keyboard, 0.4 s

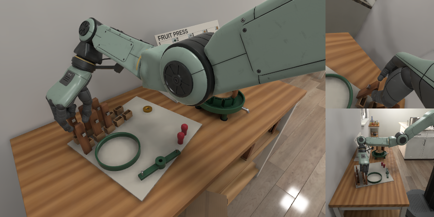R -264 373 414, -10 100 1, -59 -5 -81, 17, tips 20 31 148, 20 82 150, 8 52 90, -13 48 80. Base. Camera 518, -1 61 79, 100 1 0

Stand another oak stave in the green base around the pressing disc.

> f5 x6 thumb 0 2 1 index 0 -1 0
